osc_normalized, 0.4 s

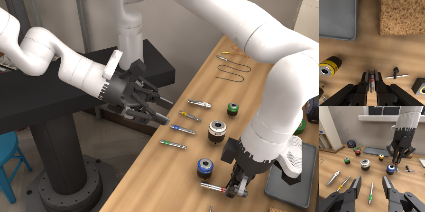R 505 235 122, 52 74 -44, 82 -57 0, 49. L 714 302 44, -12 -14 -98, 71 -71 1, 11. Camera 998 -17 617, -68 34 -66, 44 90 0

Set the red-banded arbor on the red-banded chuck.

[0.000, 0.000, 0.000, 0.000, 0.000, 0.000, -0.14, 0.012, 0.005, 0.295, 0.152, -0.334, 0.036, 0.99]
